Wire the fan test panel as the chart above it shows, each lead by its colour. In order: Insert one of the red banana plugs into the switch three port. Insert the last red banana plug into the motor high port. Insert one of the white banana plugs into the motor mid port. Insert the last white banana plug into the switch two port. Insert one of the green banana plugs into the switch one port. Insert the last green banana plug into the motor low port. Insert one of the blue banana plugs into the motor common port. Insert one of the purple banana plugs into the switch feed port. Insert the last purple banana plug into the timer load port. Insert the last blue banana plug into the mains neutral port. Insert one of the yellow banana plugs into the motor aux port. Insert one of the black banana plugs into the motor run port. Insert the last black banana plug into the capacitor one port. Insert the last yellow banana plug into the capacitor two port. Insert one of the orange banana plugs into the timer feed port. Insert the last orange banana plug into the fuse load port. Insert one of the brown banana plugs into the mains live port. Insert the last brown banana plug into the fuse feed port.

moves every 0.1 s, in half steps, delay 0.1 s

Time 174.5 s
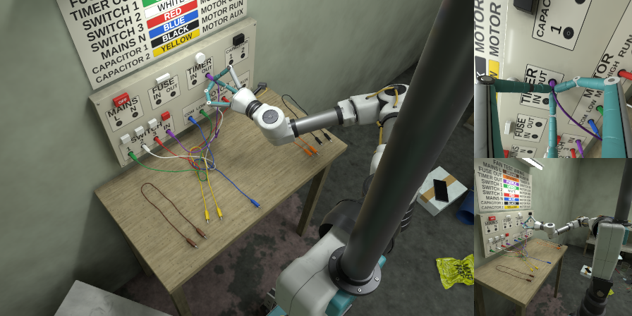C553 R481699483433504574485597482003t500493668i507504668m492504668e617682433

R495494503t500502500i500500499m501500500
R492496509t500505497i494496496m506497496
R489496516i493496496
R488496520
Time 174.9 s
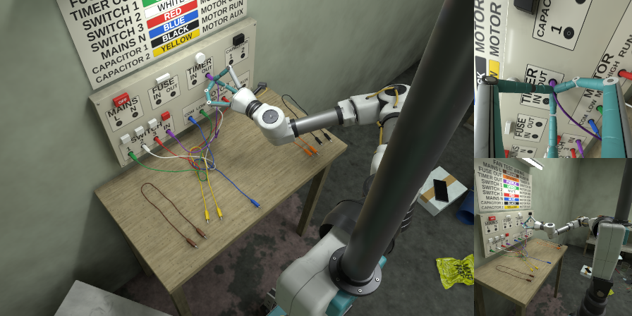C553 R481698483433504574486597482002t500495668i507505667m493505668e617682433

R488494518m507496497
R487494516
R485496515
R485498513
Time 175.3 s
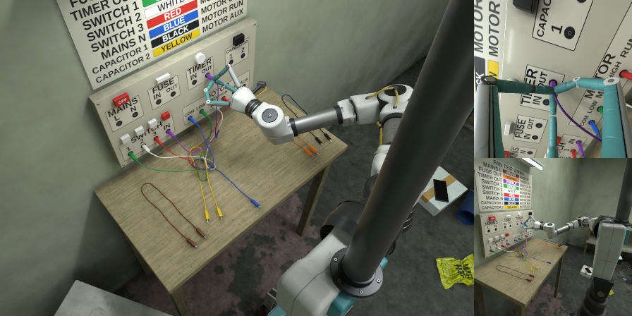C553 R480698483433504574486597482002t500495666i507505666m492505667e617682434

hold
R487500514
R489500516
hold
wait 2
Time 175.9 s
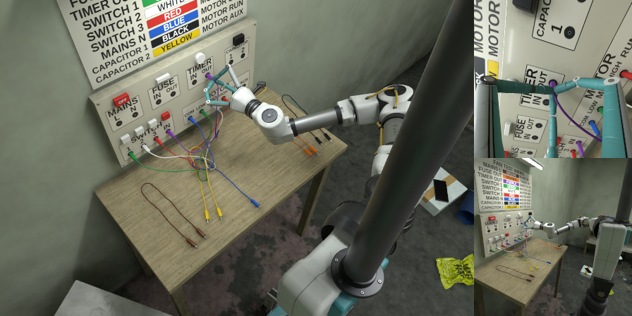C553 R480698483433504574486597482002t500495666i507505666m492505666e616682434

R492500511t500502499i495496499m505497498
R497500505t500494501i502500501m498501500
R500500502t500486501i510505501m491505501
R502498498t500484502i512507502m488507502
R506494491t500488501
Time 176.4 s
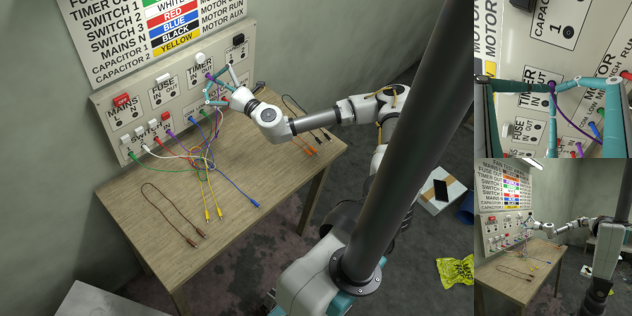C553 R479699484433504574486597481017t500484667i513507667m487507667e616682434

R511492486t500496500
R521486469493496496500t500499500
R534478454481494494500
R548472436460488488500
